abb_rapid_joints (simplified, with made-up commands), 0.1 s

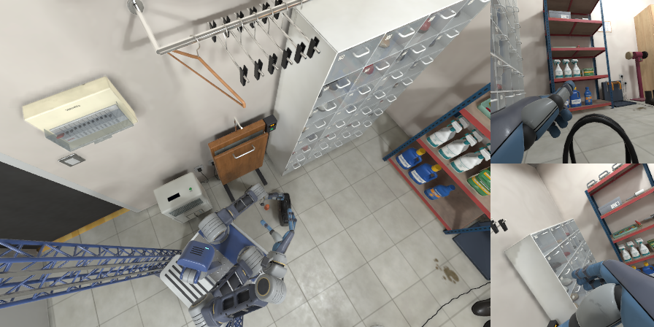R joints 10 -48 -12 103 47 60 37, 368 -100 1249, 50 85 -16, 87 -50 4, 81, tips 13 -10 103, 18 89 104, 3 90 105, -11 90 102. L joints -10 105 -11 73 -45 -89 53, 677 -64 299, 4 -85 -53, -85 25 -47, 0, tips 54 -80 67, 19 -68 88, 4 -71 94, -11 -66 89. Torso joints 245. Camera 215 -95 2008, 29 25 -92, 63 -78 -1
T_ROB_R: MoveAbsJ [10.2,-47.5,-12.4,102.8,47.1,59.8,37.5], v10, fine, tool0;
T_ROB_R: g_MoveTo 80.6;
T_ROB_R: Set_thumb [12.5,-10.3,103.3];
T_ROB_R: Set_index [17.8,89.0,104.3];
T_ROB_R: Set_middle [3.3,89.6,105.3];
T_ROB_R: Set_ring [-10.6,89.9,102.2];
T_ROB_L: MoveAbsJ [-10.0,105.5,-10.5,73.4,-44.8,-88.6,53.4], v10, fine, tool0;
T_ROB_L: g_MoveTo 0.0;
T_ROB_L: Set_thumb [54.2,-80.1,66.8];
T_ROB_L: Set_index [19.3,-67.6,87.9];
T_ROB_L: Set_middle [4.2,-71.1,93.8];
T_ROB_L: Set_ring [-10.6,-65.6,89.3];
Set_torso [245.3];

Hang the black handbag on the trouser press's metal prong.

T_ROB_L: MoveAbsJ [-11.3,107.1,-9.1,66.2,-44.4,-83.9,56.6], v300, fine, tool0;
T_ROB_L: Set_thumb [54.2,-80.2,66.8];
T_ROB_L: Set_index [19.0,-68.0,88.1];
T_ROB_L: Set_middle [4.3,-71.2,93.8];
T_ROB_L: Set_ring [-10.7,-65.8,89.0];
